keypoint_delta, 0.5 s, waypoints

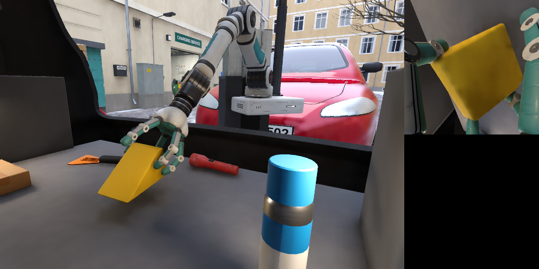R -131 184 508, -45 72 -53, 89 34 -30, 81, tips 0 -58 146, 90 -29 145, 28 41 147, -21 32 147, -90 -30 145. Camera 277, 0 23 97, 100 0 0

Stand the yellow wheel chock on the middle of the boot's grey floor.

R469509504508525545471507523t500515499i499500500m493487497r505481494l500500500
